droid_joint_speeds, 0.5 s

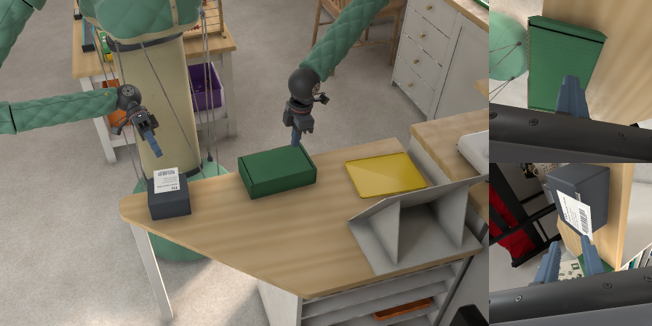R joints 23 53 -94 136 -44 -79 14, 404 -134 132, 88 13 -46, -47 12 -87, 30. L joints 79 57 -113 119 70 -61 -31, 586 253 150, -1 -9 -100, 99 -14 0, 0. Torso joints 819. Camera 1492 -291 1068, -67 28 -69, 42 91 -5

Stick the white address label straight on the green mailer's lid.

[-0.08, -0.11, -0.08, -0.34, -0.57, -0.05, 0.16, 0.73, 0.00, 0.00, 0.00, 0.00, 0.00, 0.00, 0.00, 1.00, 0.001]
